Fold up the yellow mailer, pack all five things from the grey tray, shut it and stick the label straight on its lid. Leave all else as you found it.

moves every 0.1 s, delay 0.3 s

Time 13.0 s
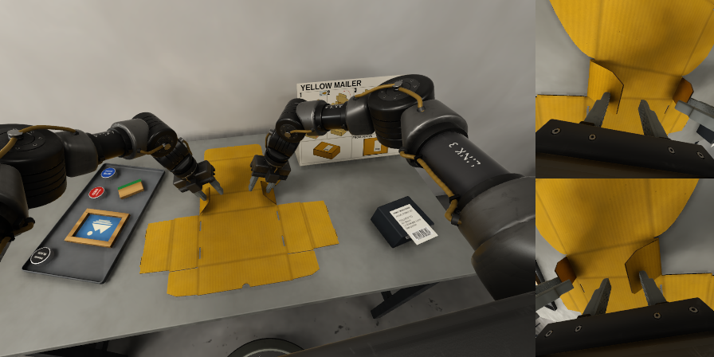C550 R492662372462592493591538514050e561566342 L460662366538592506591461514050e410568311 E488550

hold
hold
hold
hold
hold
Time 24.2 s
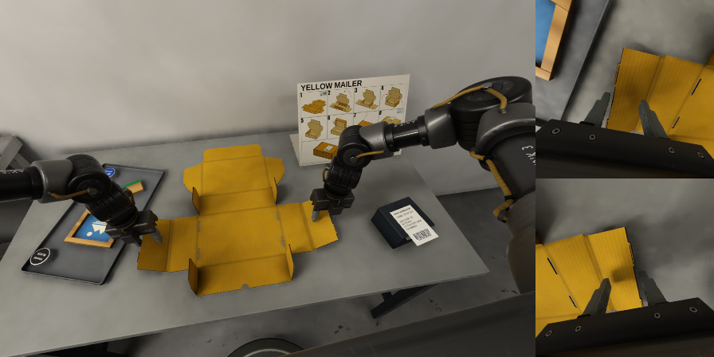C550 R544670350492600498598508515050e595562337 L415670330508600501599492515050e376563294 E488550

R480489498501500490500e459490510 L519489504498500510500
Re476496505 L510494503
L503498500500500502500
hold
hold
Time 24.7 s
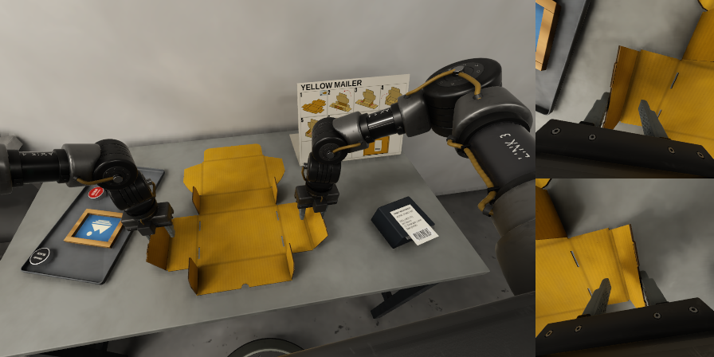C550 R534663349502600500599498515051e581557341 L425663332498600499599502515051e387558302 E488550

R499500500 L501500500
R499500500
R499500500500500500460 L501500500500500500460
R500500500500500500460 L500500500500500500460
R500500500500500500460 L500500500500500500460
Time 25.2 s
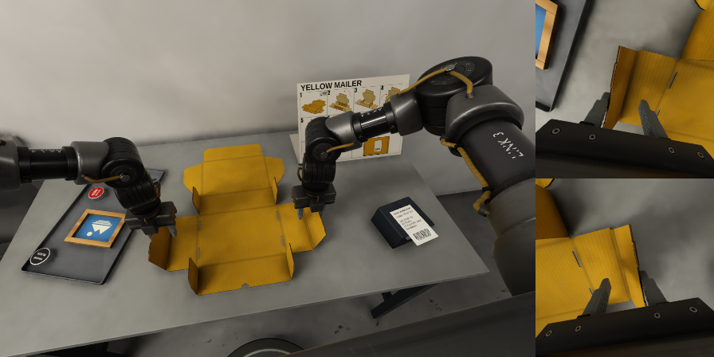C550 R533663349504600500599497515050e579557342 L426662332496600499599504515051e388558303 E488550

R500500500500500500460 L500500500500500500467
hold
hold
hold
hold
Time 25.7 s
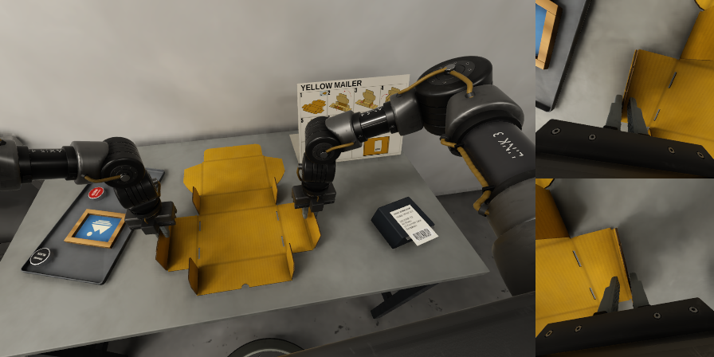C550 R533662349504600500599496515012e579557342 L426662332496600499599504515004e388558303 E488550

R500500500500500499500
R499500500501500498500 L500499501500500502500
R498496500501500496500 L501496501499500504500
R497492500501500495500 L502492502499500505500
R494484500501500495500 L505485502499500505500
R491477499501500494500 L509477502499500506500
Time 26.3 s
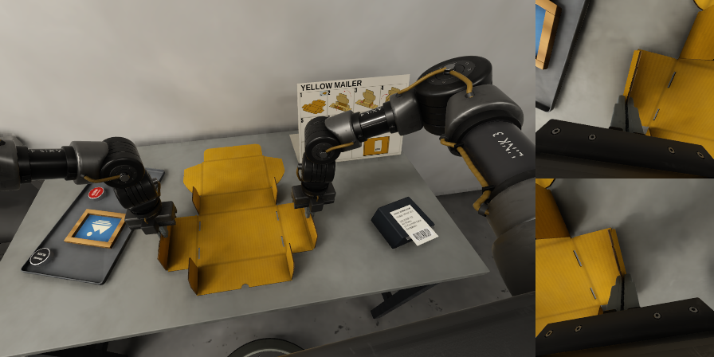C550 R533662349504600500599496515002e579556342 L426662332496600499599504515002e388558303 E488550

R486472498501500494500 L514472502499500506500
R482472497501500495500 L519472502499500505500
R478475496501500496500 L522475503499500504500e526481511
R475478496501500496500e467482499 L525478504499500504500e531476512
R472482496501500496500e461478497 L528481504499500504500e536476512
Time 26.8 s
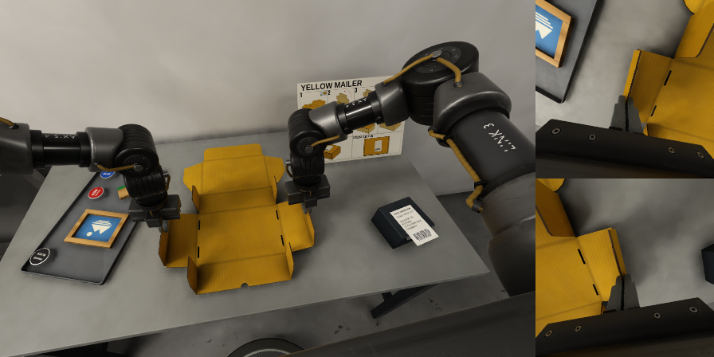C550 R530654349514599502598486515002e570551343 L429654333486599498598514515002e396552307 E488550

R470484496501500496500e459480495 L530484504499500504500e538479511
R476489496e468488495 L525489503e533487508
R485494497500500499500 L514494502
hold
R499500500 L501500500
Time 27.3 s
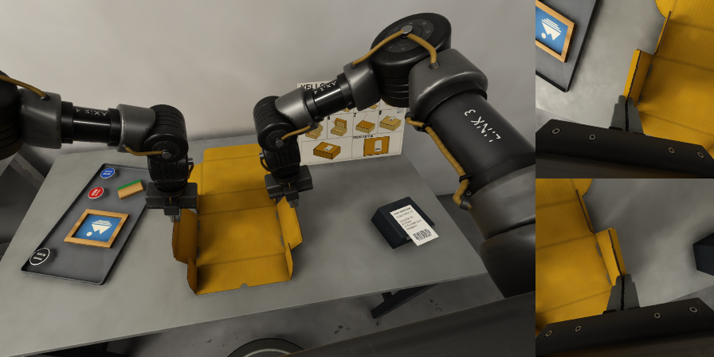C550 R518644347522598503597478514002e553542342 L441644335479598497596522515002e411542313 E488550

hold
R500499500500500501540 L500499500500500500540
R502498500500500502540 L499498499500500499540
R504497501500500503540 L496497499501500497540
R510496501499500506537 L491496498501500494533
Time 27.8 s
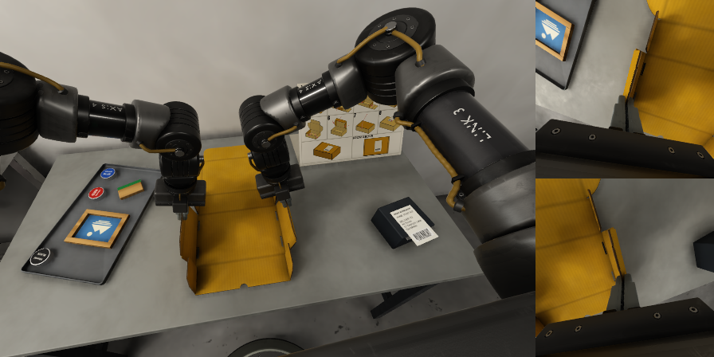C550 R515643346523597503596477514002e549541341 L444643335478597496596523515002e416541314 E488550

R513494502499500509500 L486494498501500491500
R519492503498500512500 L480492496502499488500
R519492504498500514500 L479492491503496486500
R504495504498500512500 L489495477503486488500
R483499504499500507500 L503499463502475493500
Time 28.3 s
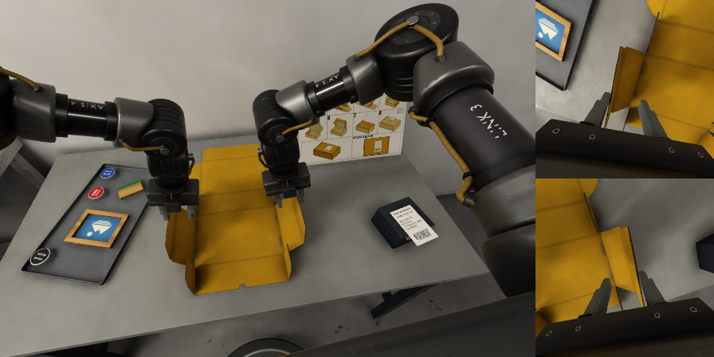C550 R518641347516599502598484515050e558539342 L441641335484599497598516515050e408539312 E488550

R464503504 L514503452500468497500e488507494
R457505505500500501500 L518505448500464499500e498507500
R455506505 L520506447500462500500e507509505
R457508505 L522507447500461500500e512513508
R459516505500500500500 L522510451499460500500e518514511
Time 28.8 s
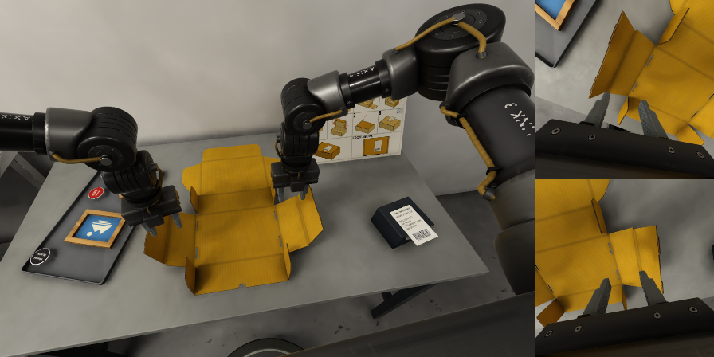C550 R516640349501600500599499515050e568540343 L439639322500600500591500542050e389541304 E488550

R461525505 L519515456499460500500
R463533507 L517520463499460500500
R465542507 L515525467500459500500
R467547508 L515526471500459500500
R470546507 L514525474500461500500
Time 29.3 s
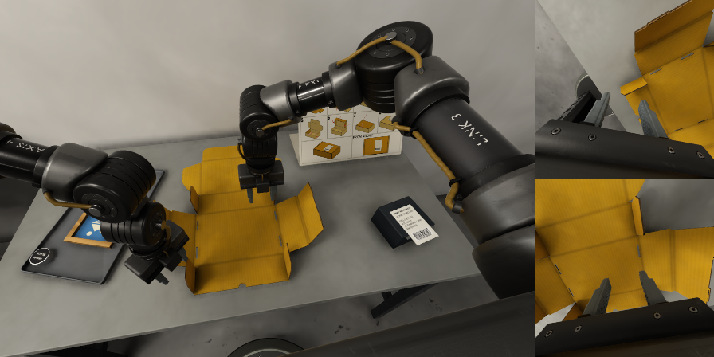C550 R495645352500600499599500515050e547546342 L448643298500600500547500588050e395546307 E488550

R480531505 L510517482500474500500
R492513502 L504507492500488500500
hold
hold
hold
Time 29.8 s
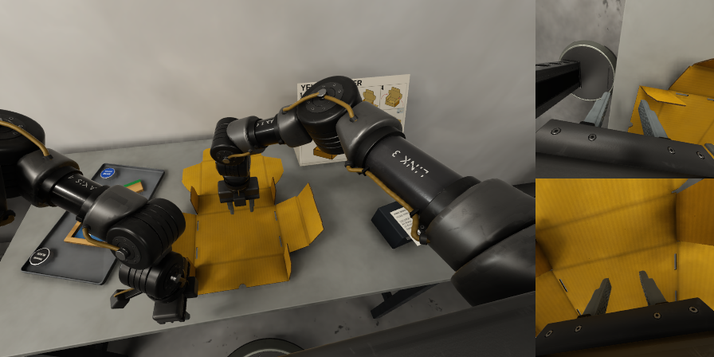C550 R480665354500600499599500515050e528563335 L455655285500600500487500599050e407560311 E488550

R498509501500500500540 L498510501
R497519500500500500540 L496521502500501500500e493518495
R496525499500500500540 L494528503e490523493
R496523500500501500540 L494526504e490520493
R498519501500501500531 L496519507
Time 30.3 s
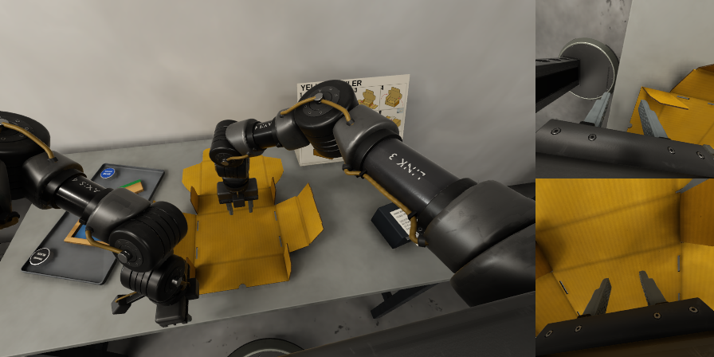C550 R480666355500600500599500515050e528564335 L455656285500600500485500599050e407562311 E488550

R499516500 L497511510
R500510499 L499499513
L498491514
R501510499 L497483519
L497481523
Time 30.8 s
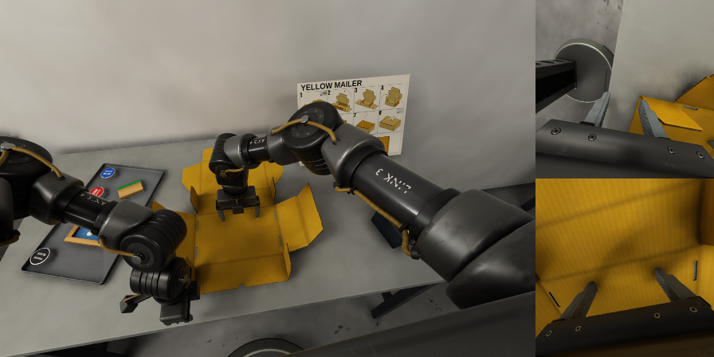C550 R478675356500600500599500514100e524571332 L453666288500600500486500599050e403570309 E488550

L497480527
L496482530
L495485534
L495490536
L495496536
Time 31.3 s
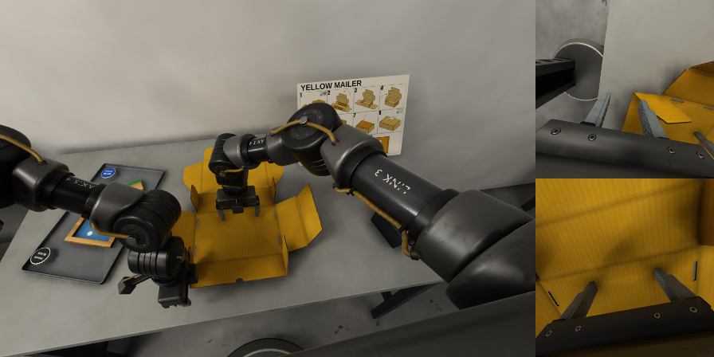C550 R478675356500600500599500513100e524571333 L452659295500600499486501599049e400562309 E488550

L495500536e498491500
Re501510497 L495505536
L496506532
L506492516501500500500
L519478498502500500500
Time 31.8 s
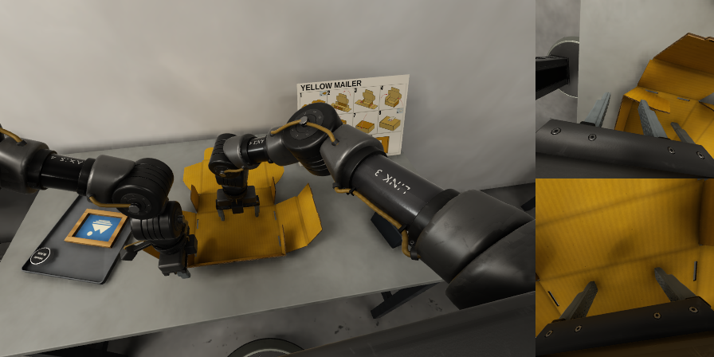C550 R478675356500600500599500513100e524571333 L450655310500600500485500599049e397556309 E488550

L535480485505500501500
L545496481508500501500
L551509480510500501500
L549515482510500501500
L537524488507500501500e554521508
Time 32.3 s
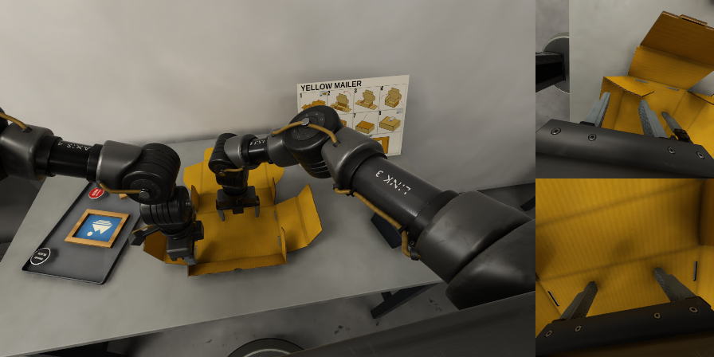C550 R479676356500600500599500514100e524573332 L455650315499600503485497599050e403552311 E488550

L523532496504500501500e535526502
L508532506
L501526514
L497512520
L498502523499500499500
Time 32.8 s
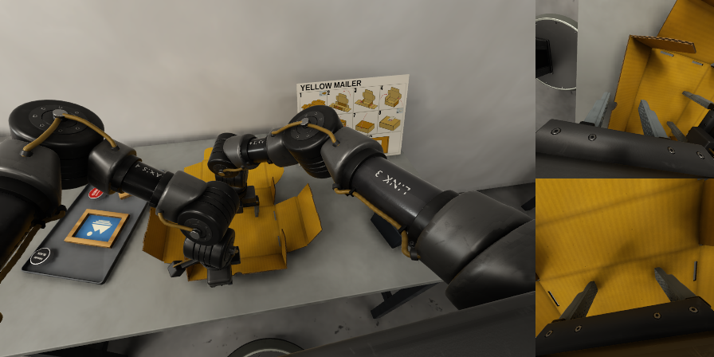C550 R478675356500600500599500513100e523573332 L475659307497599516485483598050e427561316 E488550

L505499525495500499500
L510505524491500499500
L509506517492500499500
hold
L501501503
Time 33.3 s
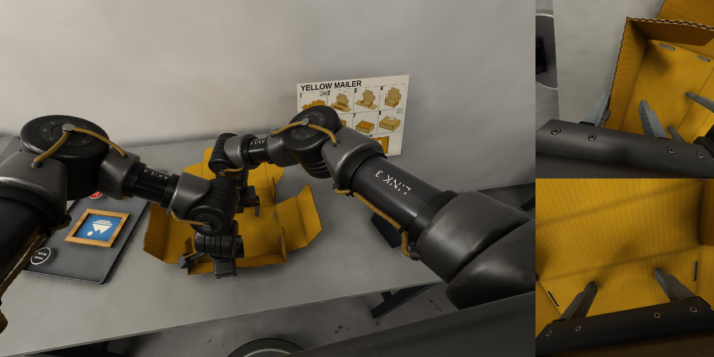C550 R478675357500600501599500513100e524573333 L476665315498599514486486598051e426565316 E488550

hold
hold
L500501502500500500460
L500501502500500500460
L500501502500500500460
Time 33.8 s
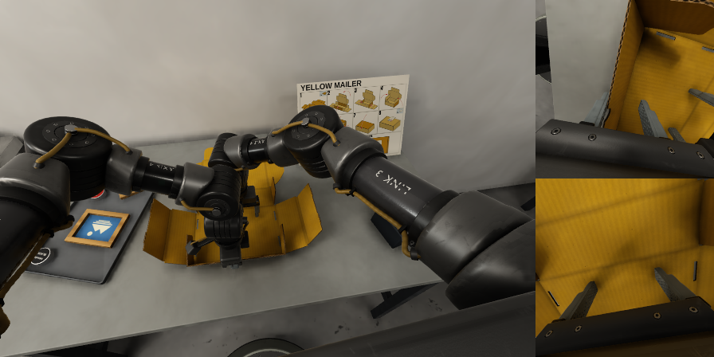C550 R478675356500600500599500514100e524573332 L478666318499600507486493599050e427566316 E488550

L500501502500500500463
hold
hold
hold
hold
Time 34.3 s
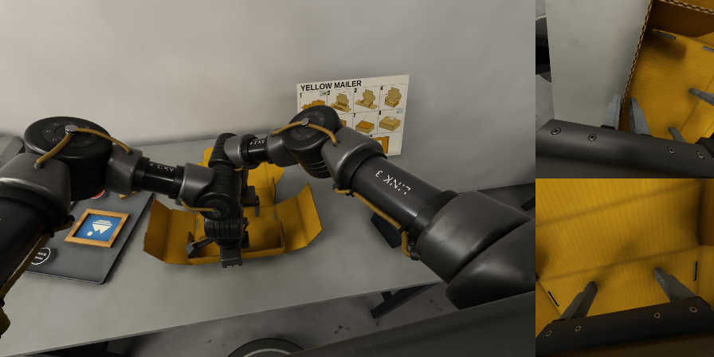C550 R478675356500600500599500514100e524573332 L478666318499600507486493599011e427566316 E488550

R501505498499500500500 L499501502497500499500
R502495498499502500500 L497503504493501499500
R504480499499510500500 L496503505491501498500
R507461504500522500500 L495504504494500499500
R511452507500533500500 L497504502497500499500
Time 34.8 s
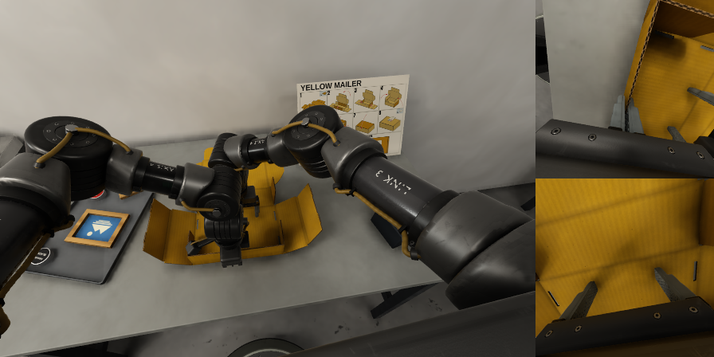C550 R478675356500600500599500513100e524572332 L478666319499600507486493599003e427566316 E488550

R515451509500540500500
R519459512500544500500e527476512 L498504501499500500500
R523470518499545499500e523477508
R528482522499545499500
R532493526499544500500e523493507
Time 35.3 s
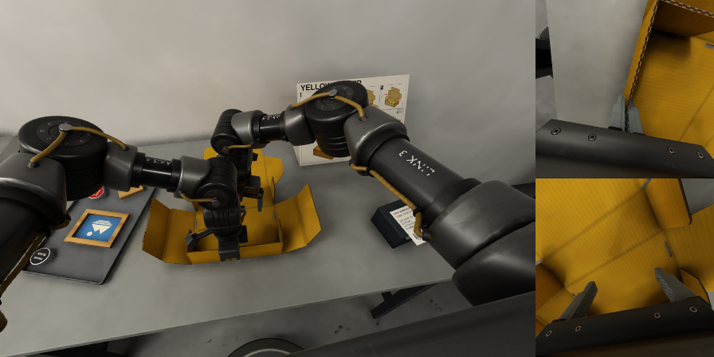C550 R482659357500600500597500475100e534563338 L477666320500600499488501599003e425566315 E488550

R534499529500545500500e524499505
R536502531500545500500e523502504
R530508526500539500500 L498504500
R523518519500529500500
R513529511500517499500
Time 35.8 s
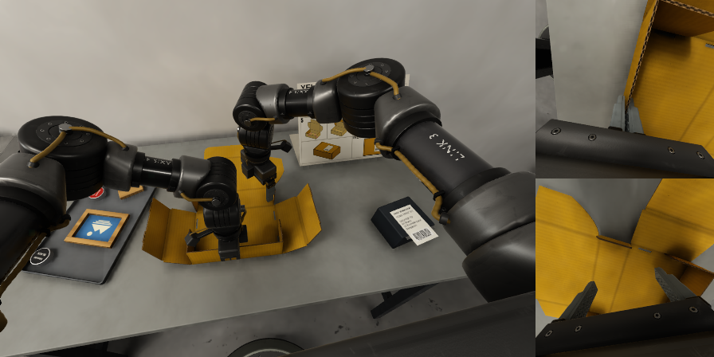C550 R496650368500600500553500415100e545557342 L477666320500600499488501599003e425566315 E488550

R505538505
R500533502
R499519500
R500505501
hold
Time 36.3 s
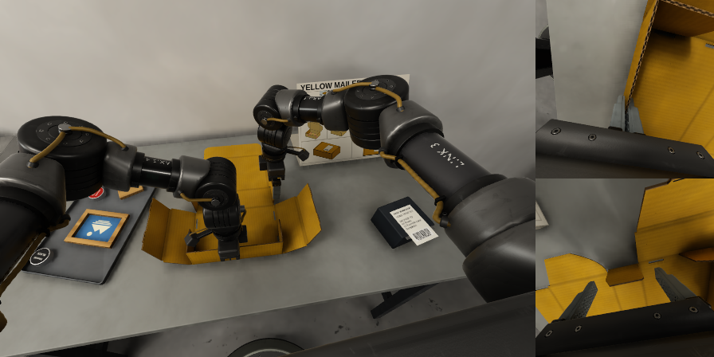C550 R506660376500600500512500401100e548565341 L477666320500600499488501599003e425566315 E488550

hold
hold
hold
R499501501
hold
hold
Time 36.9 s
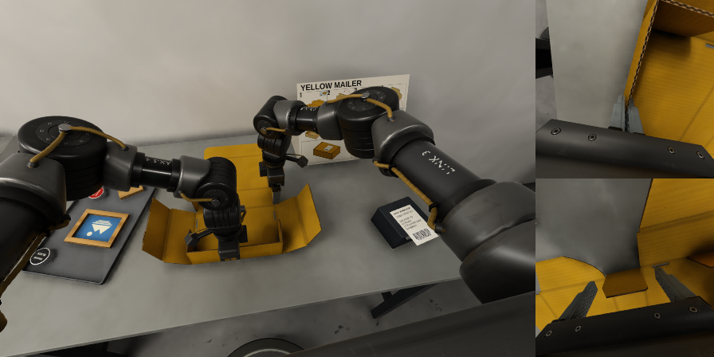C550 R506664376500600500513500401100e547568340 L477666320500600499488501599003e425566315 E488550

hold
R499500500500500500485 L498505500
R499500499 L498507500
R499500498 L498508500
R499500498 L498510500
R500498497
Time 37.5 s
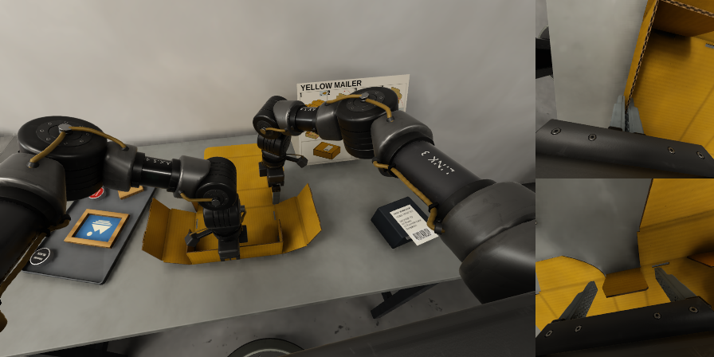C550 R506664376500600500513500401097e547568340 L477666320500600499488501599003e425566315 E488550

R500495496 L498511500
R501491493499501500500
R501489488
R502487482
R502487478
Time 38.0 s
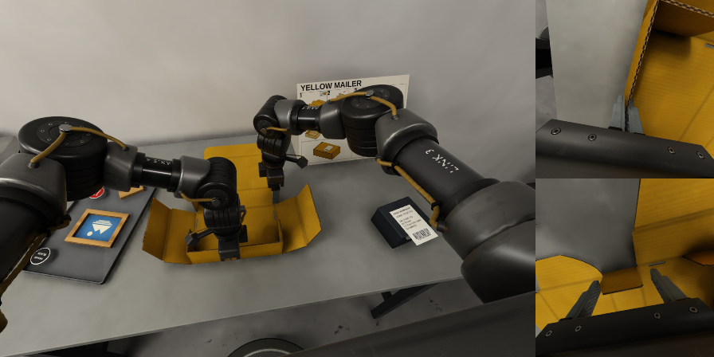C550 R506663374500600501512501401086e548568341 L477666320500600499488501599003e425566315 E488550

R503489474498499500500
R503492471497499500500
R504496469
R504500470e511495501
R503503479
